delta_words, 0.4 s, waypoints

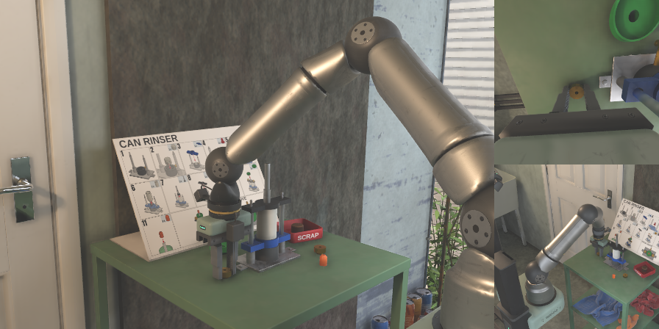R -44 434 993, 0 100 0, 73 0 68, 27. Camera 450, 0 20 98, 100 -1 0

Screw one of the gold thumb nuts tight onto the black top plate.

R up 17 tipaway 0 close 27
